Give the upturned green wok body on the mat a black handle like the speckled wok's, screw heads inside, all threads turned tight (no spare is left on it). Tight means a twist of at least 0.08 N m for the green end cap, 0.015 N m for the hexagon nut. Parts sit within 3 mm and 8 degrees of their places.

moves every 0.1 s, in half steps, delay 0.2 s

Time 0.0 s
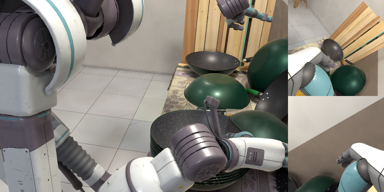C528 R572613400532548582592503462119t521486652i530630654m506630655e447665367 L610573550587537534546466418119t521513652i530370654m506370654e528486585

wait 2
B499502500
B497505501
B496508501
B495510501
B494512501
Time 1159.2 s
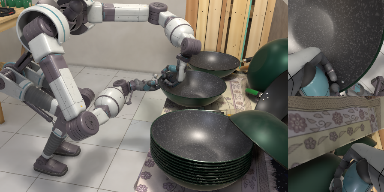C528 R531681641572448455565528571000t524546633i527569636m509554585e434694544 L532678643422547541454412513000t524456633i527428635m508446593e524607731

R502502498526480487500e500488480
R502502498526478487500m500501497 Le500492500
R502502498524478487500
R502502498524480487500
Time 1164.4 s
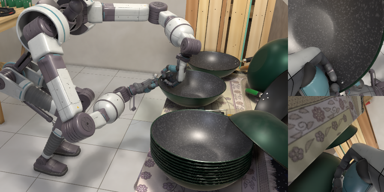C528 R531681641575450457546494588000t524546633i527569636m509554579e431693539 L532678643422548541453412513000t524456633i527427635m508446593e524606731

R502502498515490493500
R502502498505496497500
hold
hold
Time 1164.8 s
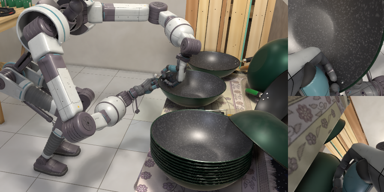C528 R531681641576450457538481590000t524546633i527569636m509556578e432691538 L532678642422548541453412513000t524456633i527427635m508446593e525606731

Rt501505498i501494497 L500502500
R502502500498502500500t500502499i500498499 L502500500
R502502500489508506500t500499500i500501500
R502502500478514511500
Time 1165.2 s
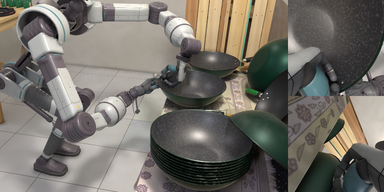C528 R531681641575450457538481590000t524546633i527569636m509556578e432691538 L532678642422547541454412513000t524456633i527427636m508446593e525606731

R500500500474518513500t500498500i500501500 Li500499500
R500500502474520513500i500502500e496508511
R500498502474520513500t500498500i499503500
R500500502474520513500i499503500m500499502
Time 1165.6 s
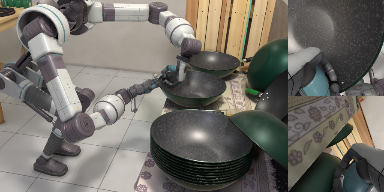C528 R531681641575449457550501586000t524545633i527570636m509556578e431693540 L532678642422547541454412513000t524456633i527426636m508446593e525606731

R500502500476520513500i499503500
R500500500476522511500i500502500m500499504 Li500501500
R500500502474522511500i500500499m500499505e511510522
R502500502474520513500 Li500501499
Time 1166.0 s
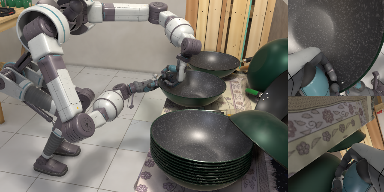C528 R531681641573448455562522575000t524544633i527573636m509555581e431696544 L532678642422547541454412513000t524456633i527426636m508446593e525606731

R502500500476520513500m500500505
R500500500476520513500m500500506
R500500500474518513500
R500500502476516511500
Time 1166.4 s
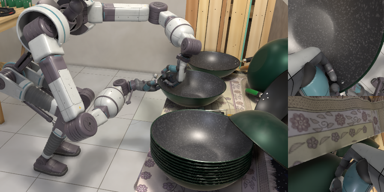C528 R531681641572446455569545557000t524544633i527573635m509554588e433698549 L532678642422547541454412513000t524456633i527427635m508446593e525606731

R500498500485510507500
Re507498505
hold
R502500500
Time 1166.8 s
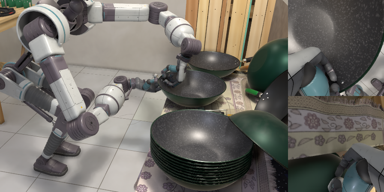C528 R531681641571445456570553548000t524544633i527573635m509554590e434698551 L532678642422547541454412513000t524456633i527427635m508446593e525606731

Rt500501500i500498500m499500503
Rt500504500i500495500
R500498500500502500500
Rt500504500i501495500m500500501
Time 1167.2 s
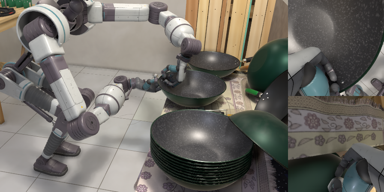C528 R531681641571445456570553548000t524545633i527571635m508554592e434698551 L532678642422547541454412513000t524456633i527427635m508446593e525606731

Rt500499500i500499500
Rt501501498i501497498m500500499
Rt501504497i501496497m500499496 L498500500
Rt501506497i501495497
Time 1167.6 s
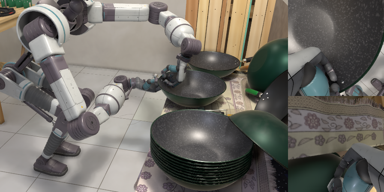C528 R531681641571445456570553548000t524546633i527569636m508554593e434699552 L532678642422547541454412513000t524456633i527427635m508446593e525606731

R500500500502498500500m500500496 L496502501
R500500500511492496500i501494497m500500496 Li500500501
R500500500520486490500m500500496
R500500500526482487500t501505498i501495498m500500496
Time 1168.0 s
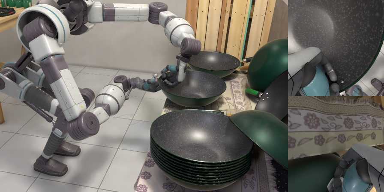C528 R531681641571446455570550551000t524546633i528569635m508554588e434698551 L532678642422547541454412513000t524456633i527427635m508446593e525606731

R500500498526480487500t501506498i501494497m501500496e493488473
R500500498526480487500m501500496
R502502498526480489500m500500496
R502502498526478489500t501506497m500501497 L498502502
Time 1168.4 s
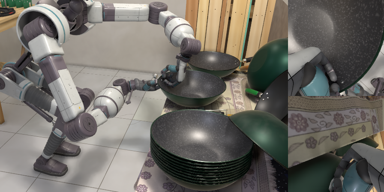C528 R531681641572448454566531569000t524546633i528569636m509554582e432697546 L532678642422548541453412513000t524456633i527428635m508446593e524606731

R500500498524478487500 Li499499501
R500502498524480487500e500486478
R502502498524480487500i501495497m500501499 Li499498501
R502502498526480487500
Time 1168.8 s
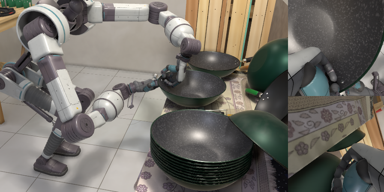C528 R531681641574450455556510582000t524546633i528569636m509555580e430695542 L532678643422548541454412513000t524456633i527428635m508446593e524606731

R502502498526480487500
R502502498524480487500
R500502498524482487500
R502502500515488491500
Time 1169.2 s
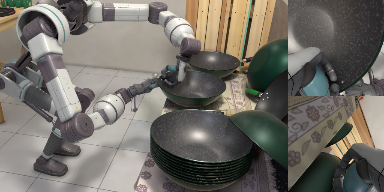C528 R531681641576451457542486590000t524546633i528569636m509555579e430693539 L532678643422548540453412513000t524456633i527427635m508446593e524606731

R502502500
Li499498502
hold
Rt501505498i500496498
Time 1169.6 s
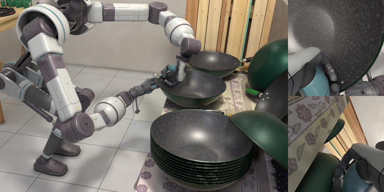C528 R531681641576450458538481591000t524546633i528569636m509555579e430693539 L532678643422548541453412513000t524456633i527427635m508446593e524606731

Rt500502499i500499499 L500502500
R502502500498502500500t500499500i500501500 L502500500
R502502500489508506500e502500502
R500500500480514510500t500498500i500501500 L500500500i500499500
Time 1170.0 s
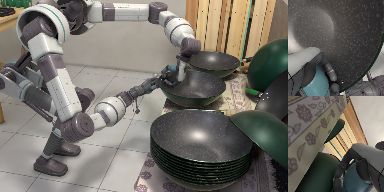C528 R531681641576450458539483590000t523546633i527570636m509555579e430693539 L532678642422547541454412513000t524456633i527426636m508446593e525606731

R500498502476518513500t500497500i500503500m500499502
R500500502474520513500t500499500m500499505
R500500502474520513500i500503500 Li500501499
R500502500474520513500m500500505e501510516
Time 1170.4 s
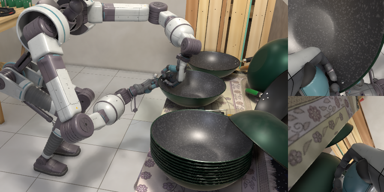C528 R531681641575449457552504585000t523544633i528572635m509554582e429694540 L532678642422547541454412513000t524456633i527426636m508446593e525606731

R500500500476520513500i499500500m500500506
R500500502476520511500m500500506
R500500502474522511500m500500505
R500500500474522513500
